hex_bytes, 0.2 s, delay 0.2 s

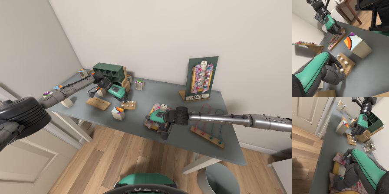R 52 525 275, 0 100 4, -80 -3 60, 35, tips 15 13 110, 15 82 112, 7 43 75, -10 40 66, -21 39 59. L -158 507 445, 14 97 17, -93 7 36, 7, tips 15 -31 124, 15 -63 126, 6 -44 75, -10 -40 66, -22 -39 60. Base. Head 0 41. Camera 538, 0 72 69, 100 0 0

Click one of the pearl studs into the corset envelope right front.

80080080080080080097F800800800800800800800800800800800800800800800800800800800800800F607FE7CC7FD809840801800800800800800800800800800800800800800800
